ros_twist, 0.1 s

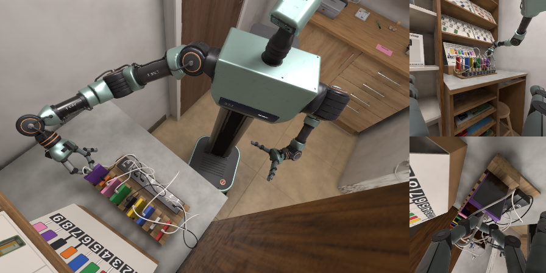R 501 -509 1062, 21 65 -73, -87 -21 -44, 46, tips 0 -7 145, 12 104 128, -12 7 144. L 165 169 947, 56 -80 20, -81 -58 -5, 126, tips 0 96 132, 12 -103 128, -12 -103 128. Base. Camera 585 -100 1848, -44 -3 -90, -31 94 12

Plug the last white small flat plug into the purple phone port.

right_twist: {linear: {x: 0.004, y: -0.008, z: -0.002}, angular: {x: 0.03, y: -0.05, z: 0.00}}
right_gripper: {position: 0.031}
right_thumb: {thumb_x: 0.000, thumb_y: 0.000, thumb_z: 0.000}
right_index: {index_x: 0.000, index_y: 0.000, index_z: 0.000}
right_middle: {middle_x: 0.000, middle_y: 0.000, middle_z: 0.000}
left_twist: {linear: {x: 0.000, y: 0.000, z: 0.000}, angular: {x: 0.00, y: 0.00, z: 0.00}}
left_gripper: {position: 0.126}
left_thumb: {thumb_x: 0.000, thumb_y: 0.000, thumb_z: 0.000}
left_index: {index_x: 0.000, index_y: 0.000, index_z: 0.000}
left_middle: {middle_x: 0.000, middle_y: 0.000, middle_z: 0.000}
cmd_vel: {linear: {x: 0.000, y: 0.000}, angular: {z: 0.00}}
